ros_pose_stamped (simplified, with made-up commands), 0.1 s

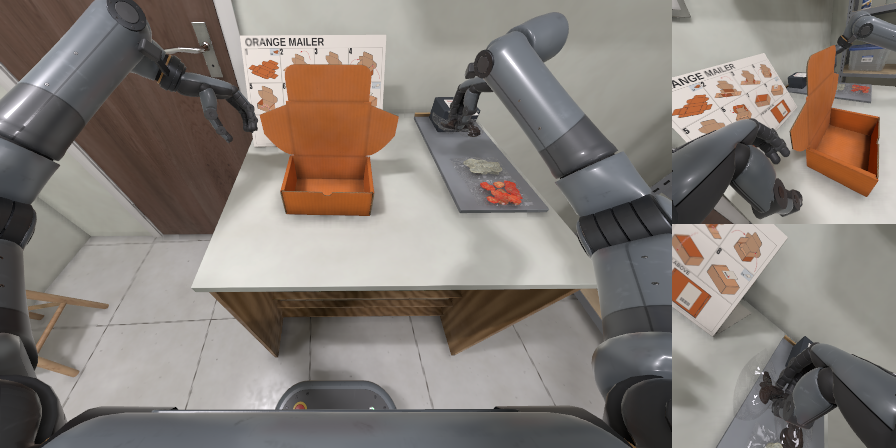R 737 -330 924, 0 -1 -100, 100 1 0, 13, tips 16 33 124, 25 63 125, 6 63 125, -13 57 121. L 641 223 954, -30 -35 -89, -77 63 1, 48, tips 16 -14 123, 26 -79 125, 6 -79 125, -15 -79 121. Base. Head 0 50. Camera 128 0 1225, 64 0 -77, 0 -100 0
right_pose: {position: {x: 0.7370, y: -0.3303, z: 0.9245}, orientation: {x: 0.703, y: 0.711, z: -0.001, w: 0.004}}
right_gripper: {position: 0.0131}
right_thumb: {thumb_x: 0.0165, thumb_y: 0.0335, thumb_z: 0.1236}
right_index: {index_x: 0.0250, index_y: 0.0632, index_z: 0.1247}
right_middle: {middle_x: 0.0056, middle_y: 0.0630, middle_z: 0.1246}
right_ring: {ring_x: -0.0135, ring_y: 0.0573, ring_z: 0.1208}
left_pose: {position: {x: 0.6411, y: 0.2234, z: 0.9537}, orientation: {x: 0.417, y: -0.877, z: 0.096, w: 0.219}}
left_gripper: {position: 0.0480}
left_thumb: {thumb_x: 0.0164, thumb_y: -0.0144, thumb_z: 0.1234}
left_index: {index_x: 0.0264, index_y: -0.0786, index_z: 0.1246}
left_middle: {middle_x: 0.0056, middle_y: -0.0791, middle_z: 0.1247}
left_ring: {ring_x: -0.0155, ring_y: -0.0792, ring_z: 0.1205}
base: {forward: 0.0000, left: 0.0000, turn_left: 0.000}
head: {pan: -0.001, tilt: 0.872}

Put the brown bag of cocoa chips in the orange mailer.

right_pose: {position: {x: 0.6899, y: -0.3011, z: 0.9323}, orientation: {x: 0.706, y: 0.708, z: -0.001, w: 0.002}}
right_gripper: {position: 0.0006}
right_thumb: {thumb_x: 0.0165, thumb_y: 0.0362, thumb_z: 0.1235}
right_index: {index_x: 0.0250, index_y: 0.0609, index_z: 0.1243}
right_middle: {middle_x: 0.0056, middle_y: 0.0614, middle_z: 0.1239}
right_ring: {ring_x: -0.0137, ring_y: 0.0571, ring_z: 0.1209}
left_pose: {position: {x: 0.6401, y: 0.2231, z: 0.9546}, orientation: {x: 0.417, y: -0.877, z: 0.096, w: 0.218}}
left_thumb: {thumb_x: 0.0165, thumb_y: -0.0143, thumb_z: 0.1234}
left_index: {index_x: 0.0267, index_y: -0.0794, index_z: 0.1240}
left_middle: {middle_x: 0.0056, middle_y: -0.0790, middle_z: 0.1242}
left_ring: {ring_x: -0.0151, ring_y: -0.0794, ring_z: 0.1205}
head: {pan: -0.003, tilt: 0.873}
